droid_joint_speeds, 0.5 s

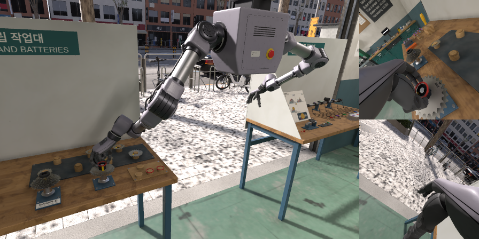R joints -44 74 109 23 -23 53, 372 -509 247, 0 0 -100, 100 0 0, 96, tips 15 -12 123, 26 105 124, 5 106 125, -16 106 122, -40 102 103. L joints -29 40 84 -2 -61 109, 222 643 109, 1 2 -100, -1 -100 -2, 37, tips 15 -20 124, 23 -73 125, 5 -72 125, -12 -43 56, -28 -40 51. Torso joints 703. Base. Camera -771 770 666, 83 -46 -33, -48 -88 3

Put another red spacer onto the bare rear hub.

[0.00, 0.00, 0.00, 0.00, 0.00, 0.00, 0.00, 0.000, 0.000, 0.000, 0.000, 0.000, 0.000, 0.000, 0.000, 0.000, 0.000, 0.000, 0.000, 0.000, 0.000, 0.000, 0.01, -0.01, -0.02, -0.01, 0.01, -0.01, 0.76, 0.000, 0.000, 0.000, 0.000, 0.000, 0.000, 0.000, 0.000, 0.000, 0.000, 0.000, 0.000, 0.000, 0.000, 0.000, 0.000, 0.000, 0.000, 0.000]
